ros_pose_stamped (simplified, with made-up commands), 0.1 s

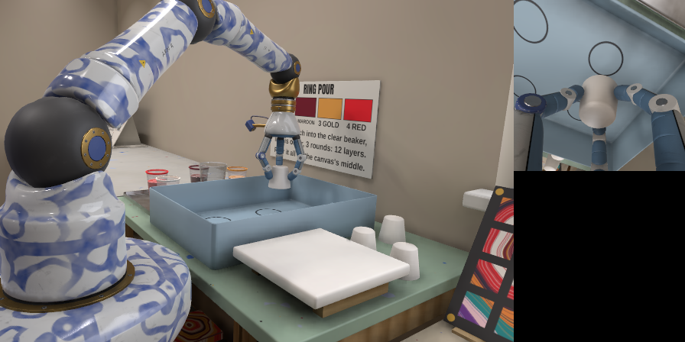R 577 234 109, -6 -7 -100, 99 -9 -5, 42, tips 0 -29 146, 25 14 146, -25 14 146. Base. Camera -19 -511 290, 57 80 -18, 82 -57 4
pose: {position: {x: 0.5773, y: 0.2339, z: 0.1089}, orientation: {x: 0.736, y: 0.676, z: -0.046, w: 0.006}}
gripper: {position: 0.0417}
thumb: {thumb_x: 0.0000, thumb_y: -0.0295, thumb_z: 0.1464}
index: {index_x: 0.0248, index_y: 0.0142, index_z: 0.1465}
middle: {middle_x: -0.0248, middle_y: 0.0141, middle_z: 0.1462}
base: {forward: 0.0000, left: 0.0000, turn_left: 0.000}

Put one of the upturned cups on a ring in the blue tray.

pose: {position: {x: 0.5713, y: 0.2567, z: 0.0781}, orientation: {x: 0.760, y: 0.648, z: -0.047, w: 0.004}}
gripper: {position: 0.0272}
thumb: {thumb_x: 0.0000, thumb_y: -0.0235, thumb_z: 0.1450}
index: {index_x: 0.0169, index_y: 0.0098, index_z: 0.1440}
middle: {middle_x: -0.0168, middle_y: 0.0100, middle_z: 0.1439}
base: {forward: 0.0001, left: 0.0001, turn_left: 0.000}
